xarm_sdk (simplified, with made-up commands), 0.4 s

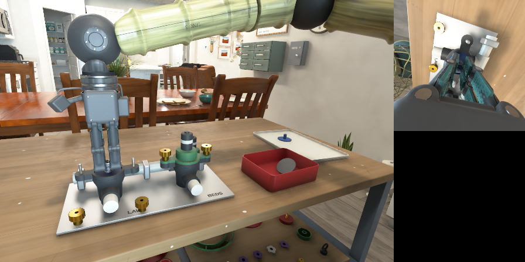R 672 342 899, 0 0 -100, 98 -21 0, 14. Camera 221 424 1105, 79 -53 -31, -55 -83 4
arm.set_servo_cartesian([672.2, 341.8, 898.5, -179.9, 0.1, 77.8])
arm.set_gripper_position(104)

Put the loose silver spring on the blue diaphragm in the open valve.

arm.set_servo_cartesian([672.3, 341.8, 898.1, -179.9, 0.0, 78.3])
arm.set_gripper_position(211)
